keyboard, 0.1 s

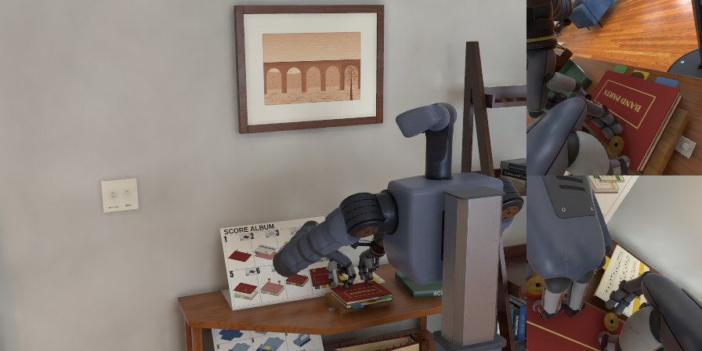R 358 814 1997, -2 100 0, -22 0 98, 31, tips 15 24 124, 24 70 125, 6 70 125, -10 40 66, -22 39 59. L 255 817 1961, -1 100 1, -99 -1 17, 31, tips 15 -24 124, 23 -70 126, 7 -70 126, -10 -41 66, -21 -39 59. Base. Camera 886, -1 20 98, 100 3 0

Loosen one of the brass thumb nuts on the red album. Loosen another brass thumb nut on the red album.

R> e1 x1 L> e1
